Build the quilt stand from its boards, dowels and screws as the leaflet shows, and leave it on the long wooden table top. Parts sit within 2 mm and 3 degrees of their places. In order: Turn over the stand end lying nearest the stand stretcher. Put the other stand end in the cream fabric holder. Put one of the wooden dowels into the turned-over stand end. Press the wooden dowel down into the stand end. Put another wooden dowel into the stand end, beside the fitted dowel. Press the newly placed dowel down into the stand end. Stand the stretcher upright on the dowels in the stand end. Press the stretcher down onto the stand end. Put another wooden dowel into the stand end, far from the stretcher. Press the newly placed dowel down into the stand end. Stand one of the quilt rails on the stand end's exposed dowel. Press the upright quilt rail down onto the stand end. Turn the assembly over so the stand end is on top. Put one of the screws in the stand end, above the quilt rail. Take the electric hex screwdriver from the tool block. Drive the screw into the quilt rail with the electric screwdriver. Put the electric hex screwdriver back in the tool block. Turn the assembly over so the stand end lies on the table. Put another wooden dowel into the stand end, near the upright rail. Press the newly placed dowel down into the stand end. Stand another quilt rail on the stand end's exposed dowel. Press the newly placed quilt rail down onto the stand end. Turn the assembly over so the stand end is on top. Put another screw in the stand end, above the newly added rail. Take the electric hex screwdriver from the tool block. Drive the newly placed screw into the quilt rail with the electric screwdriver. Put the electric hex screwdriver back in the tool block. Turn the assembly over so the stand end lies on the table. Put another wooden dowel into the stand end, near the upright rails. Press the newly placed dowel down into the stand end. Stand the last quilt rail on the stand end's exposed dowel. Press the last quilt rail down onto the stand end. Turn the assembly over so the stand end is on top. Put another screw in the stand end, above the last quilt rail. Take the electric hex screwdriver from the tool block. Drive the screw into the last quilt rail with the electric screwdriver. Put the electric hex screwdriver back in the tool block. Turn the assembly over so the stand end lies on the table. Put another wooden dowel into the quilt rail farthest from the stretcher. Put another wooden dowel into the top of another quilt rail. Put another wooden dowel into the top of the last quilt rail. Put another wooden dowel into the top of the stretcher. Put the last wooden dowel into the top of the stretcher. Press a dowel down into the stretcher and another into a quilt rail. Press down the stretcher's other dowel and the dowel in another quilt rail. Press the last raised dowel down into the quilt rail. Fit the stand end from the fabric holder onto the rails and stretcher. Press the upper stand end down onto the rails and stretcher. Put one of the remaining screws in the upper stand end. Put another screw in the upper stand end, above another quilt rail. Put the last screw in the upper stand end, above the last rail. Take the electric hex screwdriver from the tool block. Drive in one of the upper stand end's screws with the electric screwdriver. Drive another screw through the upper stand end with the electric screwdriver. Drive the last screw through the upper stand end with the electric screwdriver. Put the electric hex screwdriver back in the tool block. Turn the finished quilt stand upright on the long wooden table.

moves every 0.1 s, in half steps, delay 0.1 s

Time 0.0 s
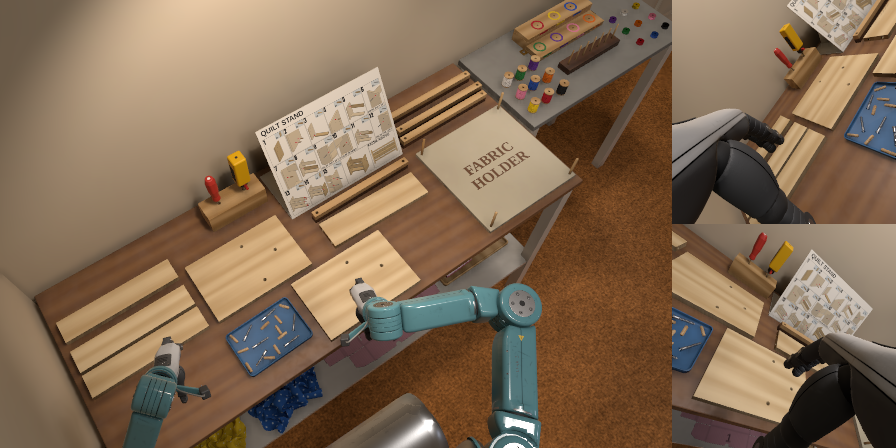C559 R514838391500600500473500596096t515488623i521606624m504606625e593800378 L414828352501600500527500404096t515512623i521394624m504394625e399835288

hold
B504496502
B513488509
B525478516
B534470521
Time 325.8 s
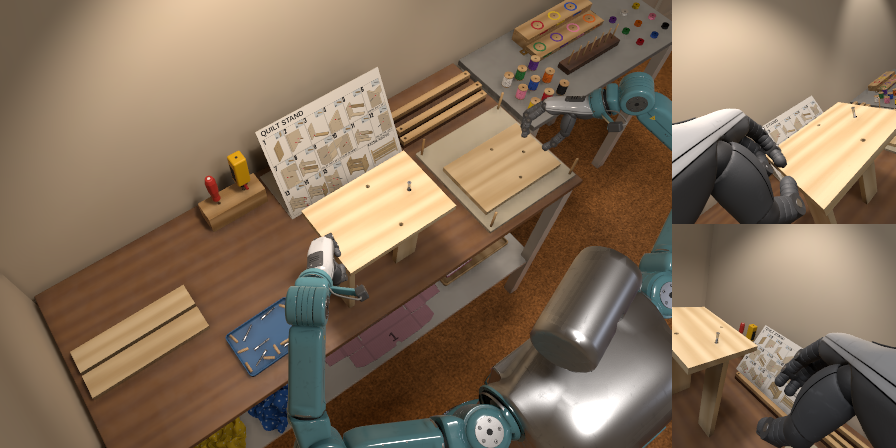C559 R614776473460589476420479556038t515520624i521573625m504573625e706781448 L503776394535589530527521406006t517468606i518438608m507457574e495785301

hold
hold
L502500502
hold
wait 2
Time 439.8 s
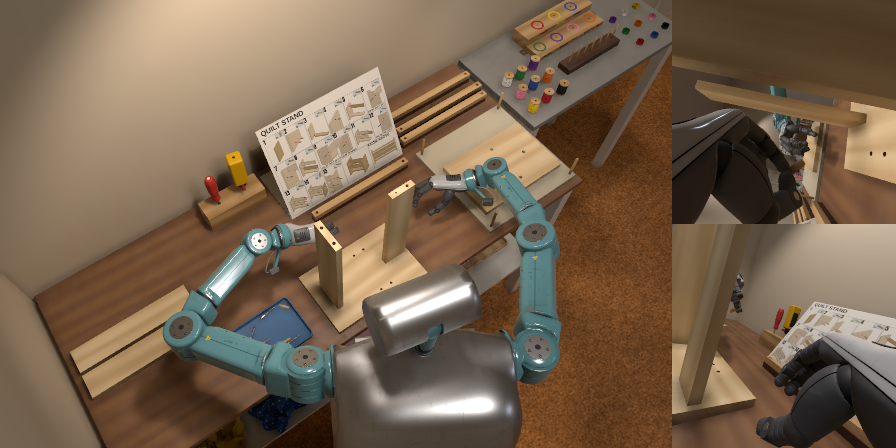C559 R560870486447578468416455529038t516520624i521573625m504574626e621826432 L496858461545563563411540523000t518463606i519446608m507454562e416833377

L534524525542538520500
L532524525543538518500
L532524525543538518500
L532524523543536518500
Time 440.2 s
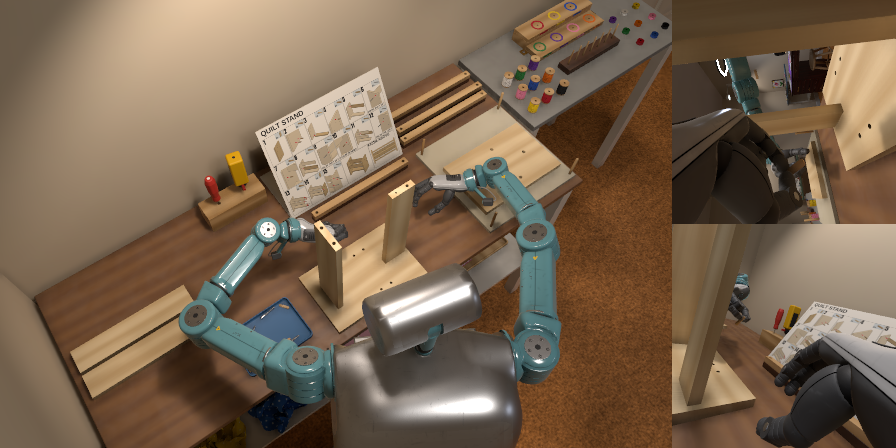C559 R560870486447578468416455529038t516520624i521573625m504574626e621826432 L502862466554551567417520552000t518463606i519446608m507454562e423840386

L534526521541534518500e534516543
L539532515537530515500e533514537
L553548494523520510500e526522520
L563562473510508505500e518530504
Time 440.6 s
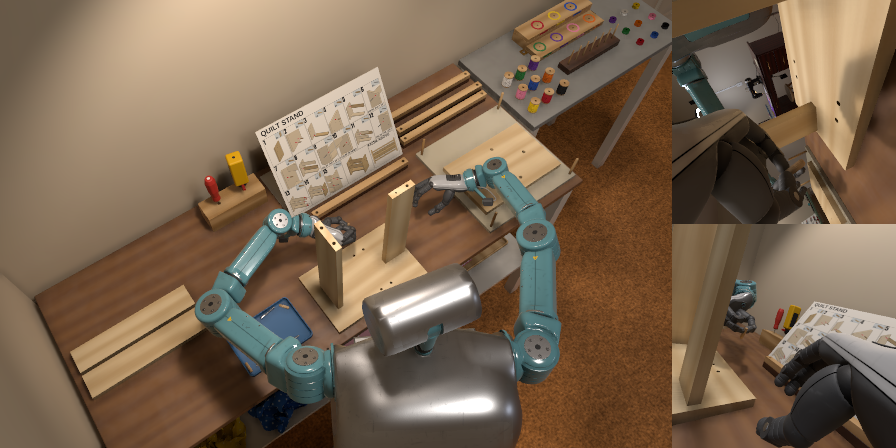C559 R560870487447578468416455529038t516520624i521573625m504574626e621826432 L511868468564540566429496571000t518463606i519446608m507454562e430844394

L553566468e512532495
L536560479e512530495
L517548489500500500500e510522495
L506532495
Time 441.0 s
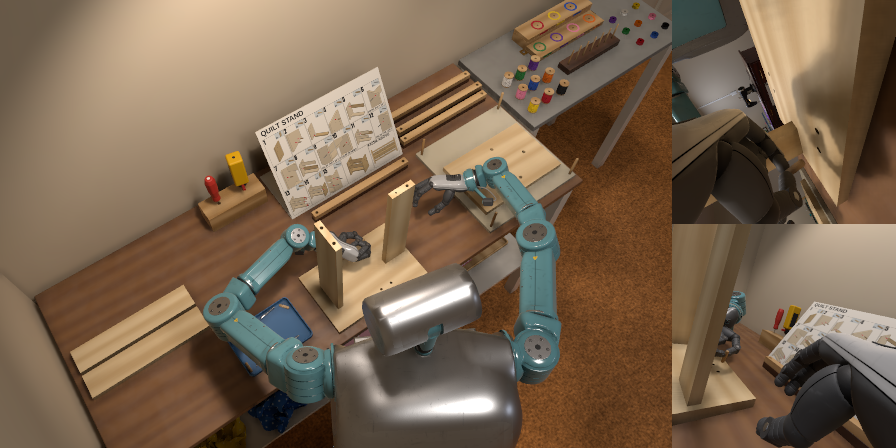C559 R560870486447578468416455529038t516520624i521573625m504574626e621826432 L519881464564540566430495571000t518463606i519446608m507454562e432850393

L500514500
L498506500t500491496i503513490
hold
hold
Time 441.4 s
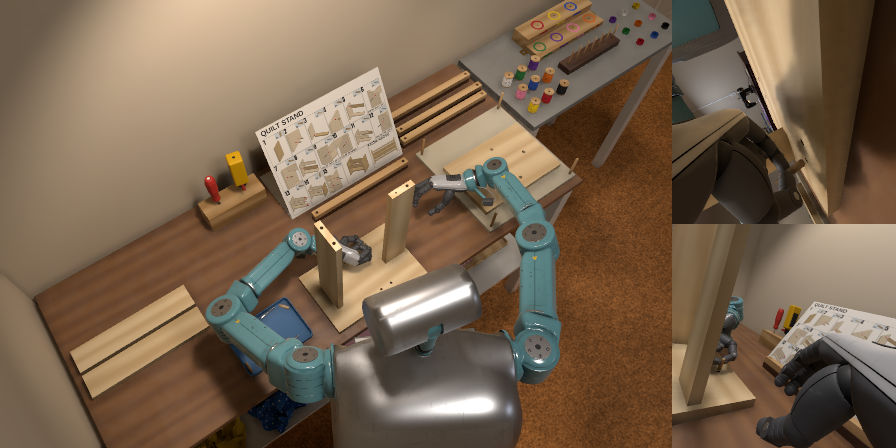C559 R560870486447578468416455529038t516520624i521573625m504574626e621826432 L519883463564540566430495571000t518463606i519446608m507454562e433851393

R500500500
hold
hold
hold
R502500500
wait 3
L502500500498500496500
L504500502499500492500
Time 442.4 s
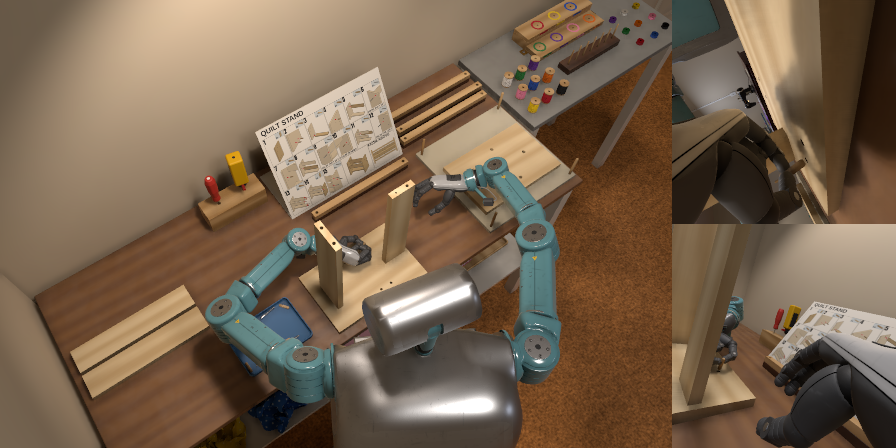C559 R560870486447578468416455529038t516520624i521573625m504574626e621826432 L519883463564539566430496571000t518463606i519446608m507454562e433851392

hold
L502502500
L500506500
L500510498
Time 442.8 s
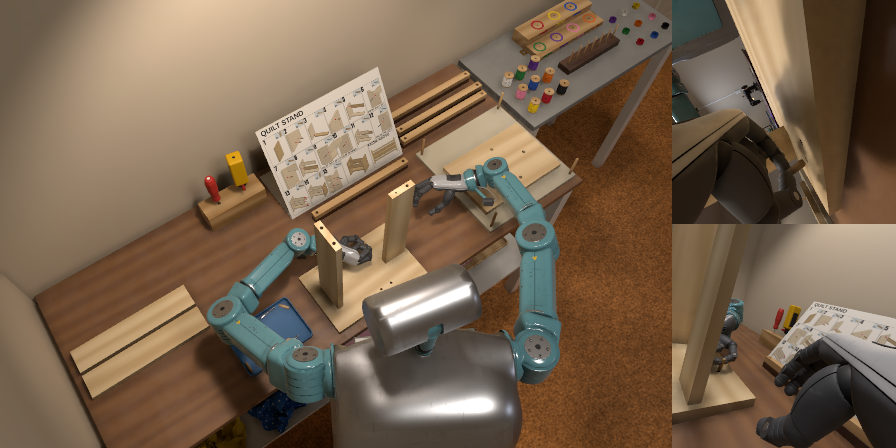C559 R560870486447578468416455529038t516520624i521573625m504574626e621826432 L520883464565538566430498571000t518463606i519446608m507454562e434853392

L498508498
L498502498
L496500496
hold
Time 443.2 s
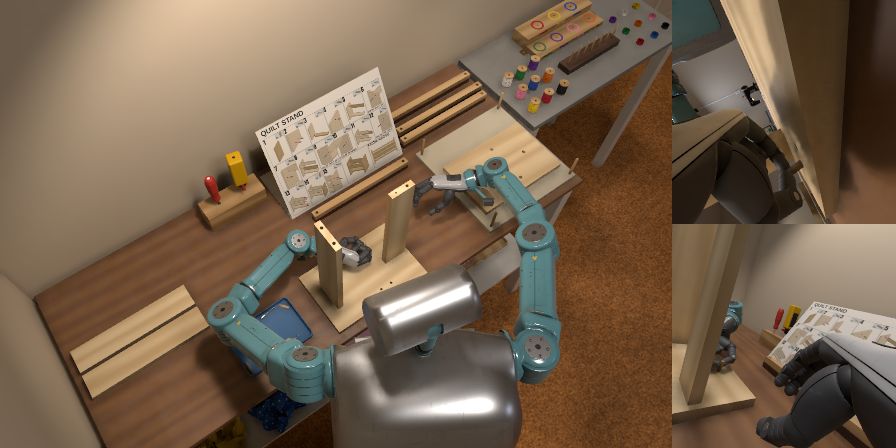C559 R560870487447578468416455529038t516520624i521573625m504574626e621826432 L519884463565538566430498571000t518463606i519446608m507454562e433853392

L498502498
L498504500
hold
hold
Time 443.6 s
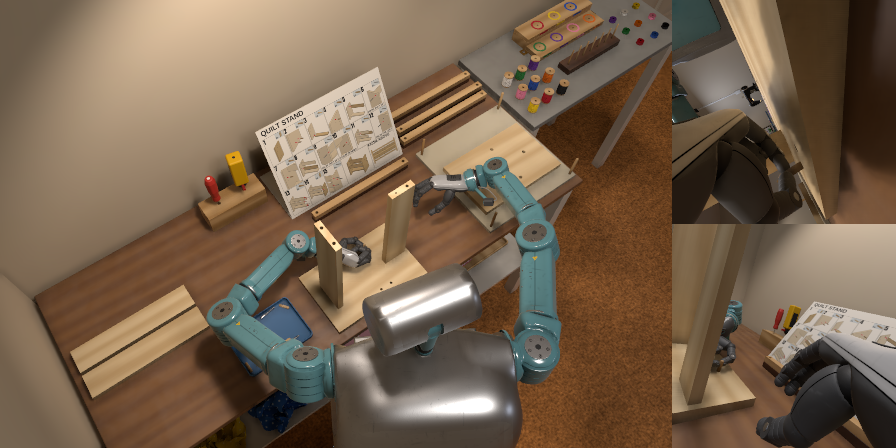C559 R560870487447578468416455529038t516520624i521573625m504574626e621826432 L519885463565538566430498571000t518463607i519446608m507454562e433853391

hold
hold
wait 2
L498500498
hold
